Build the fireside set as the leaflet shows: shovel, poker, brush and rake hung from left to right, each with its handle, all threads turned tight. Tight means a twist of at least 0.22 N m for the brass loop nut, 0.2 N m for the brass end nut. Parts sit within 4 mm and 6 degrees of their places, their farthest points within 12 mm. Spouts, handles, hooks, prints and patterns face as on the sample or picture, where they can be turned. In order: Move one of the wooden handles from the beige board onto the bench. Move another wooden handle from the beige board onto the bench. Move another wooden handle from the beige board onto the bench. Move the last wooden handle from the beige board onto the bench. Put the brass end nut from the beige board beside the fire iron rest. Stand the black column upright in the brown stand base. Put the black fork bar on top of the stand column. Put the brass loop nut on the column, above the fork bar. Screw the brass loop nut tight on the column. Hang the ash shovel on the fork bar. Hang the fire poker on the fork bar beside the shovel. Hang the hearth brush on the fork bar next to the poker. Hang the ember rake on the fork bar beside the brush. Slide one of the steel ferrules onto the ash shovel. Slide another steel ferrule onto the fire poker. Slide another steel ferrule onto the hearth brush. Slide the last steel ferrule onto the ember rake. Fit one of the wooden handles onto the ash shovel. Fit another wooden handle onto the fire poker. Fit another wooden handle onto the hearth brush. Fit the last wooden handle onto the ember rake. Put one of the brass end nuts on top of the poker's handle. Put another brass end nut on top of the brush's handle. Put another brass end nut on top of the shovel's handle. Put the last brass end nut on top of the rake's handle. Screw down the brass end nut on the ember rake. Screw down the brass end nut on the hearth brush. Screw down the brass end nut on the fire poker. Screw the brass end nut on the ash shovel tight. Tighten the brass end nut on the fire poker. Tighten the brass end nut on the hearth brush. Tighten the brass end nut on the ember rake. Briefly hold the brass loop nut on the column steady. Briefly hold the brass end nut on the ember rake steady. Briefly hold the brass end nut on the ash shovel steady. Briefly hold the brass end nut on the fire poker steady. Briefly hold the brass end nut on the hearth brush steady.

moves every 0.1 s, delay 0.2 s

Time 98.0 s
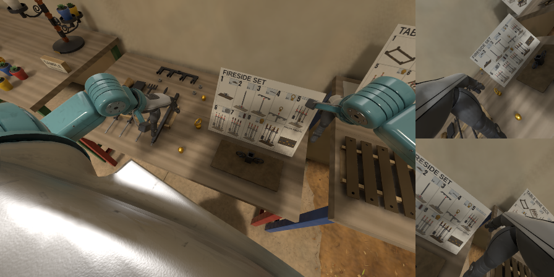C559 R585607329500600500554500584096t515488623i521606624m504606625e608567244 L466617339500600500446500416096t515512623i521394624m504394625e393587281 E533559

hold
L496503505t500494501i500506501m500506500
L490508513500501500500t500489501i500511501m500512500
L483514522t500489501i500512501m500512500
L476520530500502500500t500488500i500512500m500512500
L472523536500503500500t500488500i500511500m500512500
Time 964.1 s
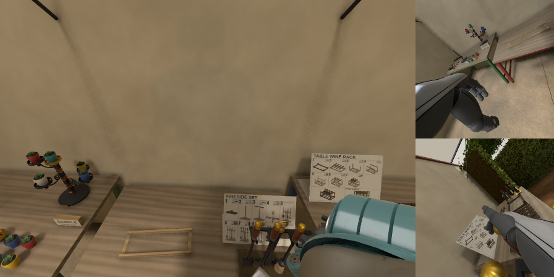C533 R609662360512500599599500488000t564597578i523583606m505588613e579614267 L408682180500600500565500424049t515485624i521421626m504421625e456580127 E459533

R499500500500498500500t500499501
R494499498500486499500e518490497
R489499496500473499500e532481496
R488500492500467500500
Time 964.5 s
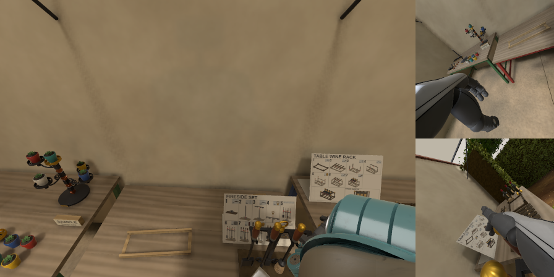C533 R608662360508500600600500492000t564596579i523581605m505584611e579614267 L408682180500600500565500424049t515485624i521421626m504421625e456580127 E459533

R488501490500465501500
R489501492500465501500
R491500494500466500500
R492500495500466500500
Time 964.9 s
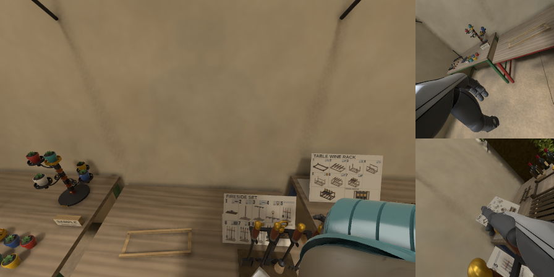C533 R601662356461500592592500539000t564596579i523581605m505584611e592605268 L408682180500600500565500424049t515485624i521421626m504421625e455580127 E459533

R493500495500468500500
R495499497500479500500
hold
R499500499
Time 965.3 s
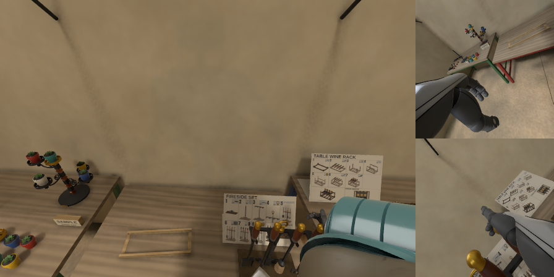C533 R596662353424500565565499576000t564596579i523581605m505584611e595602279 L408682180500600500565500424049t515485624i521421626m504421625e455580127 E459533

hold
hold
hold
hold
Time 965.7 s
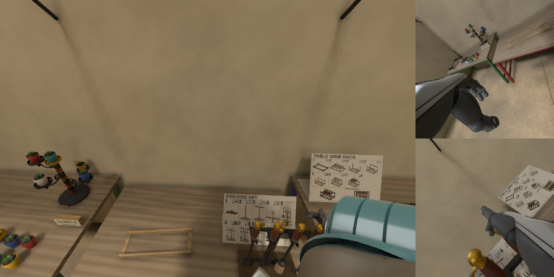C533 R596662352422500562562500578000t564596579i523581605m505584611e594603281 L408682180500600500565500424049t515485624i521421626m504421625e455580127 E459533

Ri500501502
Rt498502499i500515507m500507504
Rt497504497i501536508m499530509
Rt496505497i503549496m499553501
Rt497505496i503541488m499554489
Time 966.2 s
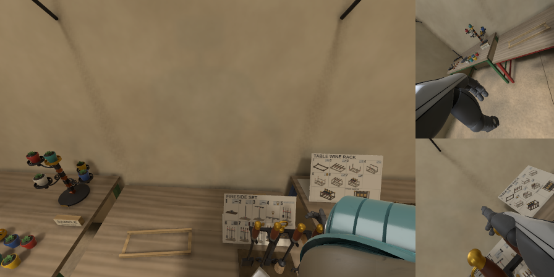C533 R596662352422500563563500578000t563597579i523591611m505589614e594603281 L408682180500600500565500424049t515485624i521421626m504421625e456580127 E459533

Rt495504497i502525485m500536483
Ri501511491m500516488
Rt498500501i500497502m500503498
Rt502495506i498459520m500479515
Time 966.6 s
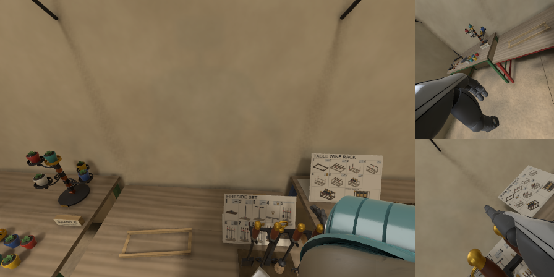C533 R596662352422500563563500578027t559602575i527640600m504649606e595603281 L408682180500600500565500424049t515485624i521421626m504421625e456580127 E459533

Rt500484515i495414505m500423518
Rt491475521i495413467m501395479
Rt476469521i496447446m501420443
Rt479479512i499484464m501467445
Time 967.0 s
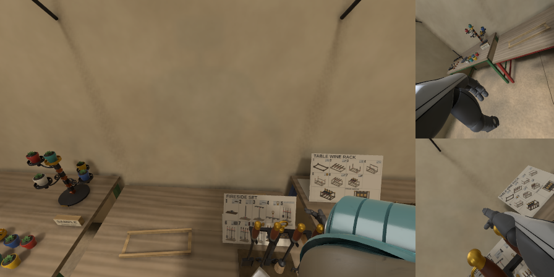C533 R596662352422500563563500578000t558593586i523574615m504597626e594603281 L408682180500600500565500424049t515485624i521421626m504421625e455580127 E459533

Rt488488505i499498487
Rt497496500i500500495m500500492
Rt499497500i500500494m500500498
R501500501499504500500t499498501i500501494m500501498
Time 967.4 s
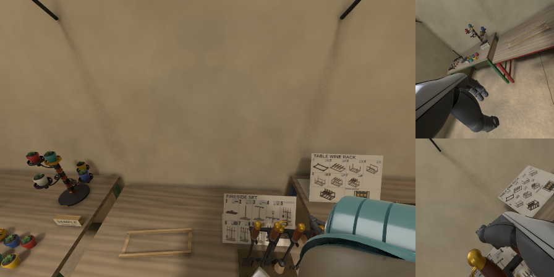C533 R596662352422500563563500578000t536568602i520540569m505540566e595603281 L408682180500600500565500424049t515485624i521421626m504421625e456580127 E459533

R503500504500513500500t499498501i500501494
R505500506500521501500i500502494
R506500507500524500500i500502494
R507500506500524500500i500503494
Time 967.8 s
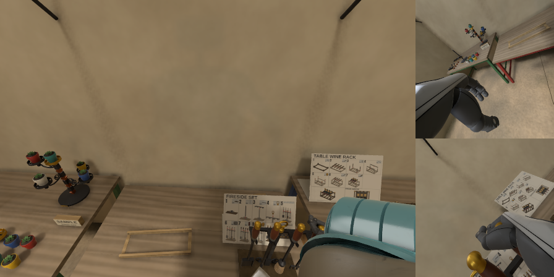C533 R597662354430500572572500570000t535565602i520539567m505540564e596602278 L408682180500600500565500424049t515485624i521421626m504421625e455580127 E459533

R507501506500524500500i501504494e491508485
R507501506500524500500i501504494
R507501505500524500500t499501499i501505494
R507501505500524500500i500506495
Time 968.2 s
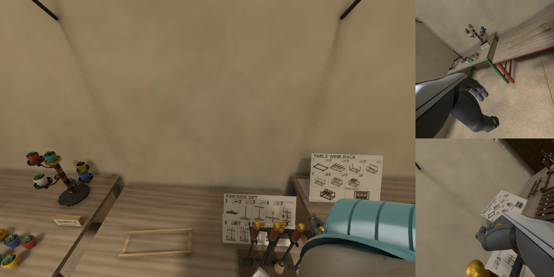C533 R601662357459501591591500541000t535564603i520539565m505540564e595603270 L408682180500600500565500424049t515485624i521421626m504421625e455580127 E459533

R508501504501525500500i500507495
R508501504501525500500
R508501503501525500500i501508496
R508501502501525500500i501508496
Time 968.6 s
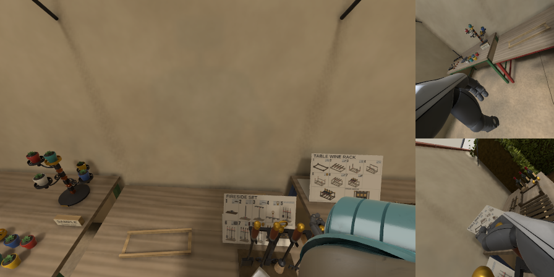C533 R606662359492501600600500508000t535565602i520539563m505540563e587609266 L408682180500600500565500424049t515485624i521421626m504421625e456580127 E459533

R508501501501525500500i501509496m500501501
R507502500501521500500
R503502500501513499500
Ri501509497
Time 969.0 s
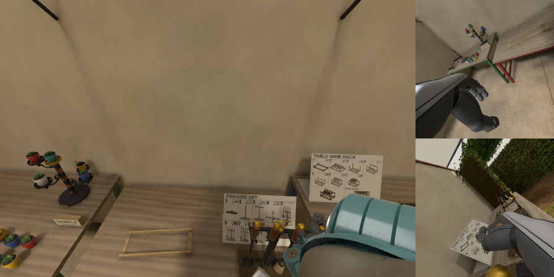C533 R611662360525501597597500475000t535565602i520539562m505540564e576615268 L408682180500600500565500424049t515485624i521421626m504421625e456580127 E459533

hold
Ri501509497
Ri501510497
Rm500501499
